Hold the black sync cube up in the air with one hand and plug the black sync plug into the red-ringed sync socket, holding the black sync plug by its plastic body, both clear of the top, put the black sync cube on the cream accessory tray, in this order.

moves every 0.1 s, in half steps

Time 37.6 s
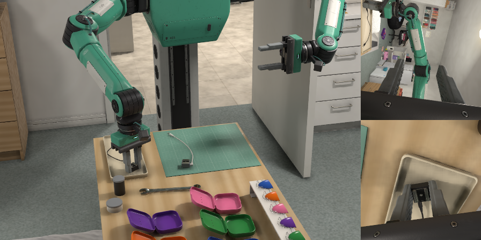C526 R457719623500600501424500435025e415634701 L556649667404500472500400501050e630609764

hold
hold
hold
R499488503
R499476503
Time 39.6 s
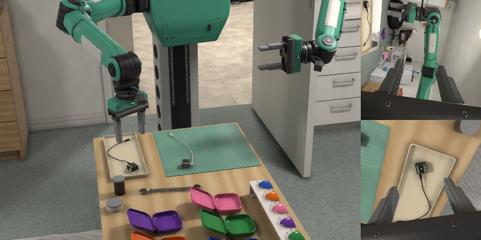C526 R457691623500600501424501435070e410621703 L556649667404500472500400501050e630609764

hold
hold
hold
hold
hold
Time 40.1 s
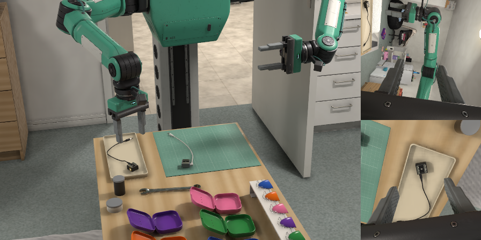C526 R457691623500600501424501435070e410621702 L556649667404500472500400501050e630609764

hold
hold
hold
hold
hold
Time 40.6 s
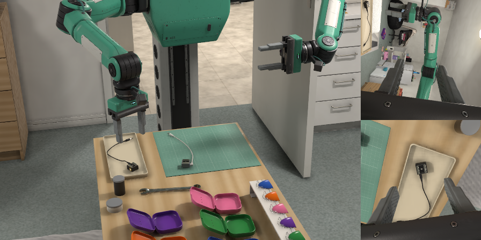C526 R457691623500600501424501435070e411621702 L556649667404500472500400501050e630609764

done
